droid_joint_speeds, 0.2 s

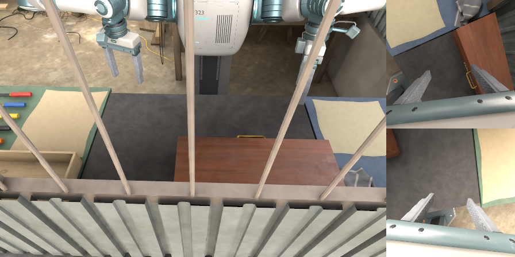R joints 126 61 -100 129 -64 96 -92, 421 -302 189, 0 0 -100, -35 -94 0, 90. L joints 127 53 -102 122 -73 89 -38, 510 266 218, 21 0 -98, 94 -27 20, 110. Torso joints 554. Base. Camera 1144 -45 784, -64 -3 -77, -3 100 -1

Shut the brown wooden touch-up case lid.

done
